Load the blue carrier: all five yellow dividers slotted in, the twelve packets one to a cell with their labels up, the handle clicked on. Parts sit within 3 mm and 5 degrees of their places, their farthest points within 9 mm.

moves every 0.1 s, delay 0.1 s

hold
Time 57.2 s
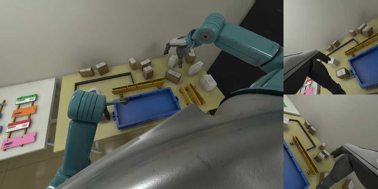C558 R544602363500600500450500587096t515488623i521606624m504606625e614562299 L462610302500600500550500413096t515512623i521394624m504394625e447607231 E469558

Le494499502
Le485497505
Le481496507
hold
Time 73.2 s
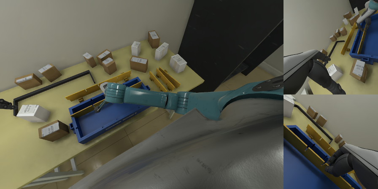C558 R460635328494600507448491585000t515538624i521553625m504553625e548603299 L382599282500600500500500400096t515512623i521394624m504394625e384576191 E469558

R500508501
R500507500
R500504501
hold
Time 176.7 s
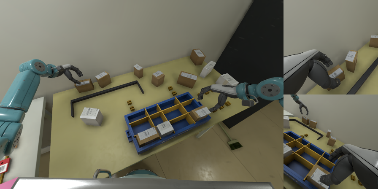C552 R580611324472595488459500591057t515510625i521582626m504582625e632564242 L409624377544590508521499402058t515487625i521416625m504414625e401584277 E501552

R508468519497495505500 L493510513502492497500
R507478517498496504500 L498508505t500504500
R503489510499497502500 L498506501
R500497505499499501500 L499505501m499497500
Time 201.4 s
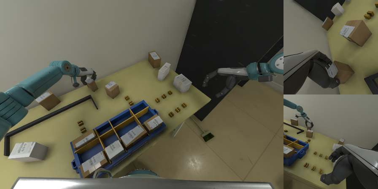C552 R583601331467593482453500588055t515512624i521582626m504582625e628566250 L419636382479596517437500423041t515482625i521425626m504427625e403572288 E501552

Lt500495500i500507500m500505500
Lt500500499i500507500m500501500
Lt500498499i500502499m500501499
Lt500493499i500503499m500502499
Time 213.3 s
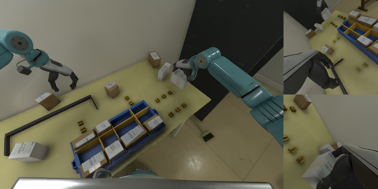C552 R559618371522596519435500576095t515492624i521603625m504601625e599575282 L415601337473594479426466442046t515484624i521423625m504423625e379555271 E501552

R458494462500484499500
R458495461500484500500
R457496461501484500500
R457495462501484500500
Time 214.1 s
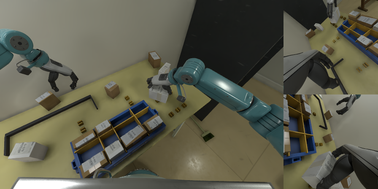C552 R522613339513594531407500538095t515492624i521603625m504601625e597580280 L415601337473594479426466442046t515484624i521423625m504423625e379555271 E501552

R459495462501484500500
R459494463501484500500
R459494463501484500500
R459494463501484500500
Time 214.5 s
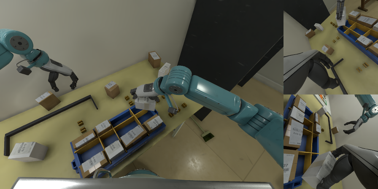C552 R503611324505594535401500515096t514491624i521603625m504601625e590583282 L415601337473594479426466442046t515484624i521423625m504423625e379555271 E501552

R459495463501484500500
R459495463501484500500
R459494463501484501500
R459494463501484501500
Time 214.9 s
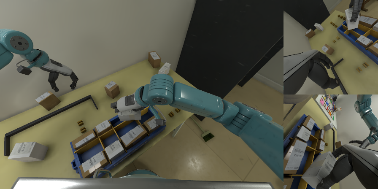C552 R485608308497593537400500491096t514491624i521603625m504601625e578584286 L415601337473594479426466442046t515484624i521423625m504423625e379555271 E501552

R459494463501484500500
R459494463501484500500
R459495463501484501500
R459495463501484501500e462493504
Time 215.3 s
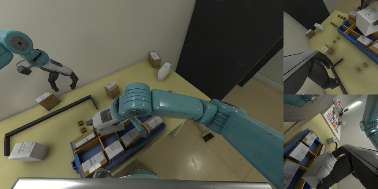C552 R466606292488592537405500467096t514491624i521603625m504601625e561584289 L415601337473594479426466442046t515484624i521423625m504423625e379555271 E501552

R459494463501484501500e463481510
R460495463501484501500e464469513
R467503470500487501500e471475508
R479514481500492501500e482493500
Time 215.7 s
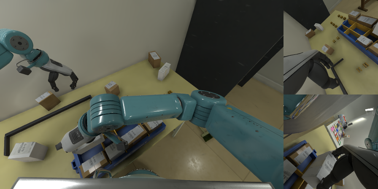C552 R449605278479592534415500447096t514491624i521603625m504601625e546574293 L415601337473594479426466442046t515484624i521423625m504423625e379555271 E501552

R490518491500496501500i499491502m500493501
R497514497
R499508499
R500504500
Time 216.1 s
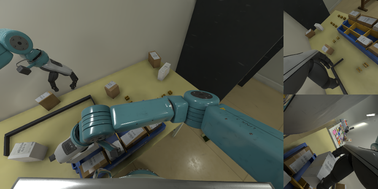C552 R446611275477591534417500444095t514491624i521603625m504601626e544576291 L415601337473594479426466442046t515484624i521423625m504423625e379555271 E501552

R500502500
hold
hold
hold
R500509501
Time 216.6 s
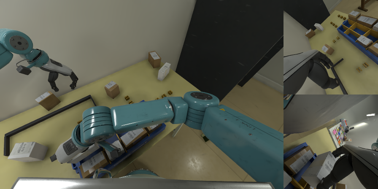C552 R446612275477591534417500444095t514491624i521603625m504601626e544576291 L415601337473594479426466442046t515484624i521423625m504423625e379555271 E501552

R499518501
R500520500
R500516500
R500510500
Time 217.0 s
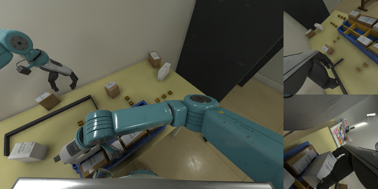C552 R446619275477591534417500444095t514491624i521603625m504601626e545580289 L415601337473594479426466442046t515484624i521423625m504423625e379555271 E501552

R501505500
R504504499
R507504498e507508495
R504505500498500499500e503510493
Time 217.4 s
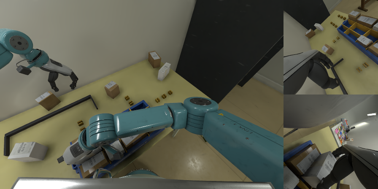C552 R447622275477591534417500444095t514491624i521603625m504601626e547582288 L415601337473594479426466442046t515484624i521423625m504423625e379555271 E501552

R499508503496500497500e497507494
R495515505494500495500e491504495
R493519506492500495500t498516503m501492501
R495519505494500496500
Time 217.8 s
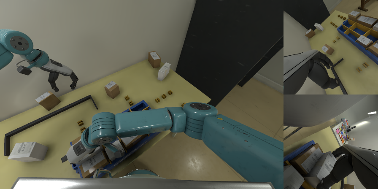C552 R447627276482595527417500444095t514491624i520603625m504601626e544584286 L415601337473594479426466442046t515484624i521423625m504423625e379555271 E501552

R498516503497499498500
R500513501t500516503i501492502m500492500
R500509500
R500505500
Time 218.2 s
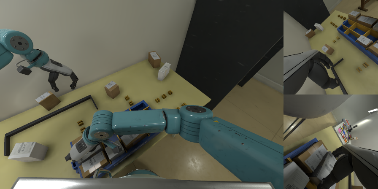C552 R446634277484596522417500444096t513491624i521602625m505601626e543586284 L415601337473594479426466442046t515484624i521423625m504423625e379555271 E501552

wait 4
R500501500t500508502i500496501m500496500
R500502500t501500500i500500501m500500501
Rt500499500i500501500m500501500
Rt500499500i500501500m500502500
Rt500499500i500501500m500502500
R501499500500501499500t500499500m500503500
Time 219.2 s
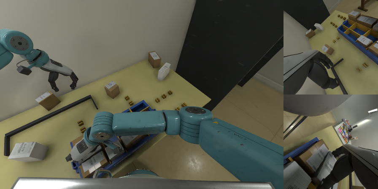C552 R445635277484596522417499443096t513488623i521605624m505603626e543586284 L415601337473594479426466442046t515484624i521423625m504423625e379555271 E501552

R502485500i500501500m500502500
R505471502499502499500i501501500
R519469509497507499500
R535476516496513498500t501500500i500501500
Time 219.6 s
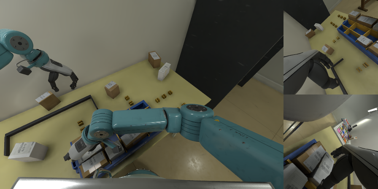C552 R448627278486597522416500446096t513487623i522606624m505605626e546583287 L415601337473594479426466442046t515484624i521423625m504423625e379555271 E501552

R545484520494516497500i499500500
R549489522493517497500t502500500m499501499
R549491522493518497500
R549492521493518497500
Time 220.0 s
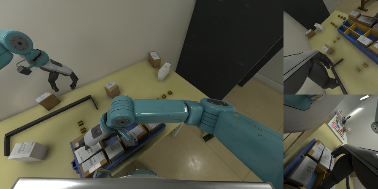C552 R468620286494599516405499468096t515487623i521606624m504606625e566583289 L415601337473594479426466442046t515484624i521423625m504423625e379555271 E501552

R549492521493518497500
R550492522493518498500
R550492522493517499500
R550492522493517499500
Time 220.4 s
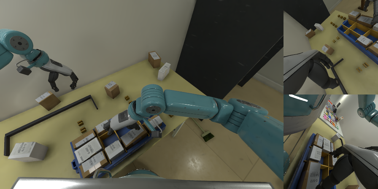C552 R490616294499600506400499495096t515487623i521606624m504606625e586581285 L415601337473594479426466442046t515484624i521423625m504423625e379555271 E501552

R549491521493518500500
R549491521493518500500
R550492522493518501500e541484481
R551492522493518501500
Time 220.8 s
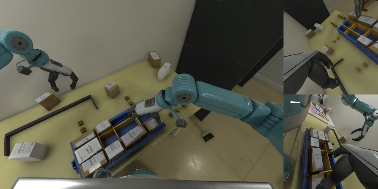C552 R511612303499600496402499521096t515487623i521606624m504606625e605576277 L415601337473594479426466442046t515484624i521423625m504423625e379555271 E501552

R551492522493517502500
R550492522493517502500
R550492522494518502500
R551492521494518503500
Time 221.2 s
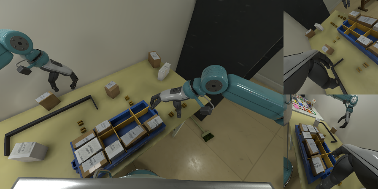C552 R533609312493599487411500546096t515487623i521606624m504606625e619569267 L415601337473594479426466442046t515484624i521423625m504423625e379555271 E501552

R551492521494518504500
R551492521494518504500
R551492521495517504500
R551492521495517504500
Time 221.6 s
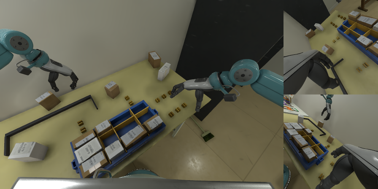C552 R555605320482597481427500568096t515487623i521606624m504606625e627562256 L415601337473594479426466442046t515484624i521423625m504423625e379555271 E501552

R551492521495518505500
R549493520496517505500
R541494516497514504500
R531495512498511503500
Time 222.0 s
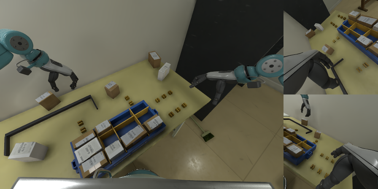C552 R576602328470594481446500584096t515487623i521606624m504606625e631558251 L415601337473594479426466442046t515484624i521423625m504423625e379555271 E501552

R517498507499506501500
R506499503500502500500
hold
hold
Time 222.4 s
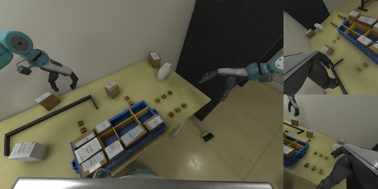C552 R583601331467593482453500588096t515487623i521606624m504606625e631557250 L415601337473594479426466442046t515484624i521423625m504423625e379555271 E501552

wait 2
B500500501
B502494508
B505484520
B509474533
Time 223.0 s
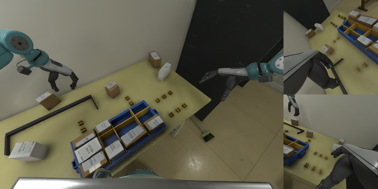C552 R583600331467593483453500588096t515487623i521606624m504606625e633557252 L415601337473594479426466442046t515484624i521423625m504423625e380555271 E501552

B513465544
B517457554
B520450562
B522446568
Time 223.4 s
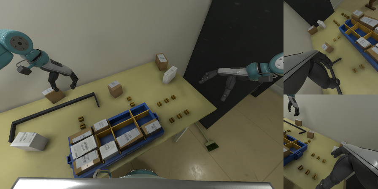C552 R583601331467593482453500588096t515487623i521606624m504606625e634558255 L415601337473594479426466442046t515484624i521423625m504423625e381555269 E501552

R501501500 B523444572
B524443574
B523444573
B522446569
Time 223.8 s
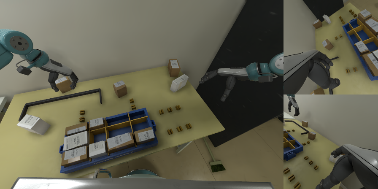C552 R582601331467593482453500588096t515487623i521606624m504606625e633557255 L415601337473594479426466442046t515484624i521423625m504423625e380555269 E501552

B520451563
B517457555
B514465545
B510473534
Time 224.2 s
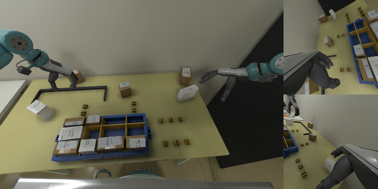C552 R582601331467593482453500588096t515487623i521606624m504606625e632557253 L415601337473594479426466442046t515484624i521423625m504423625e379555270 E501552

B506483522
B502493509
hold
hold
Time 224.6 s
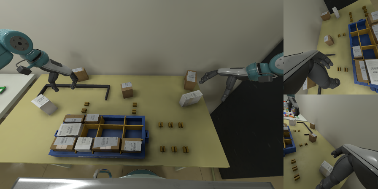C552 R582601331467593482453500588096t515487623i521606624m504606625e631557250 L415601337473594479426466442046t515484624i521423625m504423625e378555271 E501552

hold
hold
hold
hold
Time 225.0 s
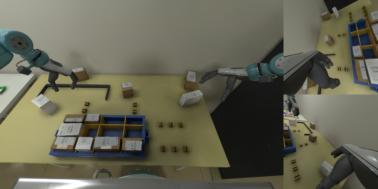C552 R582601331467593482453500588096t515487623i521606624m504606625e631557250 L415601337473594479426466442046t515484624i521423625m504423625e379555271 E501552

hold
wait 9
R498510508501502499500t500509502i500497501m500496501
R496520516501505498500t500514501i500492501m500491500
R494528523501507497500t500517501i500489501m500487500
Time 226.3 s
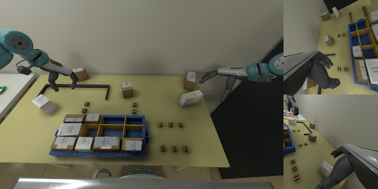C552 R582604333467593484455500589096t516491624i521604625m504604625e630560252 L415601337473594479426466442046t515484624i521423625m504423625e379555272 E501552

R493532526502508496500t500513500i500487500m500488500
R493533526502508495500t499506500i500488500m500488500
R494531525502508496500t499505500i500495500m500495500
R495525521502507497500i500495500m500495500
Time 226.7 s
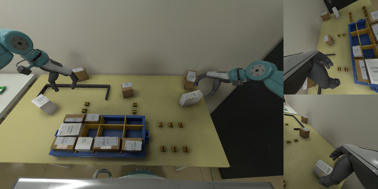C552 R579617344471595489465500594067t515506624i521588625m504589625e624567260 L415601337473594479426466442046t515484624i521423625m504423625e379555271 E501552

R496520516501505497500t500503500i500498500m500499500
R498513509t501507500i500495500m500497500
R499509503501501499500t500502500i500499500m500499500
R500506500t500499500m500498500
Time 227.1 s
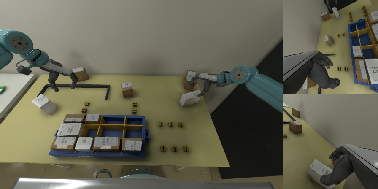C552 R578625350473596492471500596058t515512624i521584625m504586625e620571263 L415601337473594479426466442046t515484624i521423625m504423625e379555271 E501552

R500504499m500499500
hold
hold
Rt500499500
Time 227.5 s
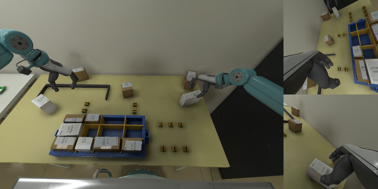C552 R578626350474596492471500596061t515509624i521585625m504585625e620571263 L415601337473594479426466442046t515484624i521423625m504423625e379555271 E501552

hold
R500501500t500503500i500497500m500497500
R501509501500499500500t500505500i500495500m500495500
R501517501t500505500m500495500
R500517501t500505500i500495500m500495500
R500514500t500504500i500495500m500495500
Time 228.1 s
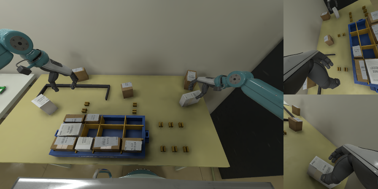C552 R579631350474596492470500595050t515514624i521580625m504580625e619573263 L415601337473594479426466442046t515484624i521423625m504423625e379555271 E501552

R500510500t500504500i500495500m500495500
R500506500t500504500i500495500m500495500
Rt500504500i500495500m500495500
Rt500504500i500495500m500495500
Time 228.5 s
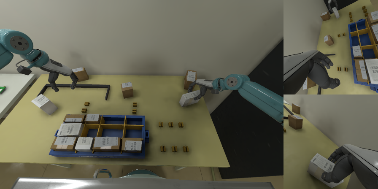C552 R578635350474596492470500595039t515519624i521573625m504573625e618575263 L415601337473594479426466442046t515484624i521423625m504423625e379555271 E501552

Rt500504500i500495500m500495500
Rt500499500i500498500m500499500
Rt500503499i500498499
Rt500508499i500496499m500498499
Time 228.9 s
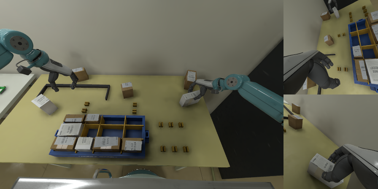C552 R579634350474596492470500596036t515520624i521571625m504571625e618574263 L415601337473594479426466442046t515484624i521423625m504423625e379555271 E501552

Rt501512498i500494499m500497499
R500498500
R499488500i500493499m500495499
R496478499
R484473494500501501500
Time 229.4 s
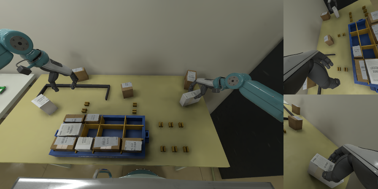C552 R578630350474596492471500596034t515521624i521570626m504571625e619573263 L415601337473594479426466442046t515484624i521423625m504423625e379555271 E501552

R470475489499502501500e506490499
R459482486499504501500
R452488484500504501500
R450491483500504501500
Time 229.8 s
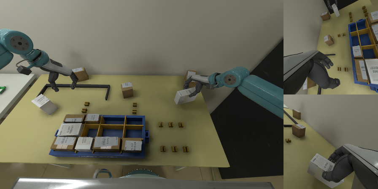C552 R562622345472596493475500597034t515521624i521570626m504570625e620571263 L415601337473594479426466442046t515484624i521423625m504423625e379555271 E501552

R450492483499504501500
R450493483499505502500
R450492482500505502500
R451492482500504501500
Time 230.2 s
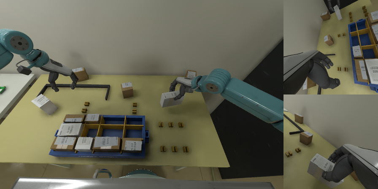C552 R540618338470595495482500598034t515521624i521570626m504570625e613577267 L415601337473594479426466442046t515484624i521423625m504423625e379555271 E501552

R451492483499504501500
R451492483499504501500
R450492483500504501500e467514517
R450492483500504501500e463513517
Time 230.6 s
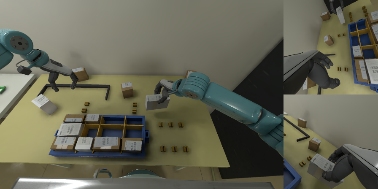C552 R518615331469595496488500599034t515521624i521570626m504570625e600584274 L415601337473594479426466442046t515484624i521423625m504423625e379555271 E501552

R451492483500504501500e459512515
R451492482500504501500e456511514
R451492482500505501500e454509512
R451492483500505502500e451507510
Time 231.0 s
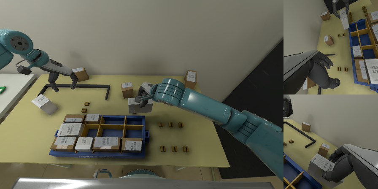C552 R497612324467594498495500600034t515521624i521570626m504570625e582589281 L415601337473594479426466442046t515484624i521423625m504423625e379555271 E501552

R450492483500504502500e450504508
R451493483500504501500
R454492484500504501500
R461493486500503501500e460495503
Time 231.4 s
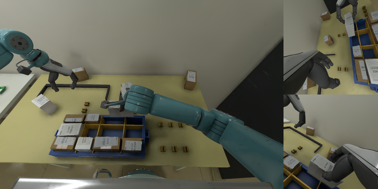C552 R476608317465594500501500600034t515521624i521570626m504570625e560590283 L415601337473594479426466442046t515484624i521423625m504423625e379555271 E501552

R470496489500502501500e473488508
R484500495e488488509
R496504498e499492506
R501505500500500500500e503495504
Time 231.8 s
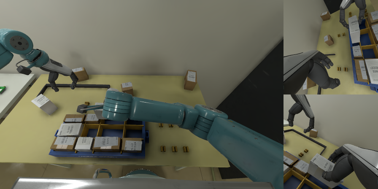C552 R467608314465594501503500600034t515521624i521570626m504570625e553586286 L415601337473594479426466442046t515484624i521423625m504423625e379555271 E501552

R501504500e503495504
hold
hold
hold
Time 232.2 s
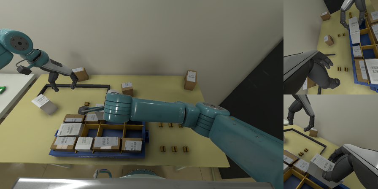C552 R467609314465594501503500600034t515521624i521570626m504570625e554585287 L415601337473594479426466442046t515484624i521423625m504423625e379555271 E501552

R500509501500500501500
R499518502500500502500
R499520502
R500516501
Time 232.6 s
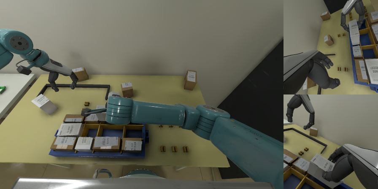C552 R467615315463593501503500600034t515521624i521570626m504570625e555587285 L415601337473594479426466442046t515484624i521423625m504423625e379555271 E501552

R501511500
R501506499
R503503497
R505503495
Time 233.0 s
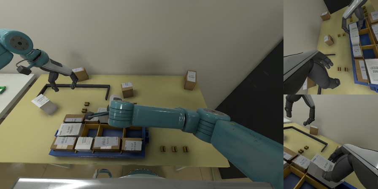C552 R468619314463593501503500600034t515521624i521570626m504570625e557589284 L415601337473594479426466442046t515484624i521423625m504423625e379555271 E501552

R503506497500500499500
R499510500500500497500e496498501
R495515501500500495500e491497501
R493519501500500495500e488495503
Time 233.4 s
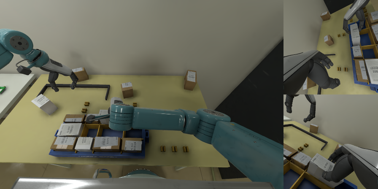C552 R468623314467594501503500600034t515521624i521570626m504570625e555589284 L415601337473594479426466442046t515484624i521423625m504423625e379555271 E501552

R494520501500500496500e491494504
R498517501500500497500e495496502
R500513500e498501499
R500509500e500503498
